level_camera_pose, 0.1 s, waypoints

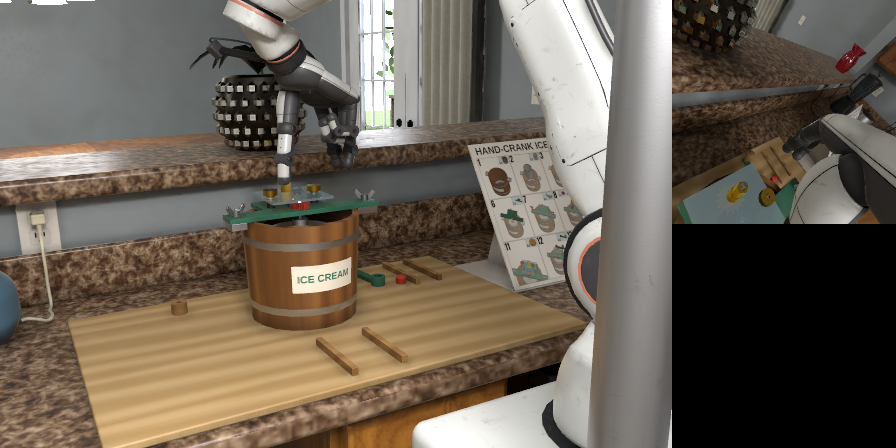R -41 171 1130, 3 100 3, 59 -4 81, 136, tips 22 -14 175, 33 147 177, 8 147 178, -14 57 93, -30 55 84. Base. Camera 430, -1 24 97, 100 3 0
R490543533503600503559496581136t500500500i500500500m500500500r500500500l500500500 B500500500

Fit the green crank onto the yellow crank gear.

Rt500506501i501497501m500499500
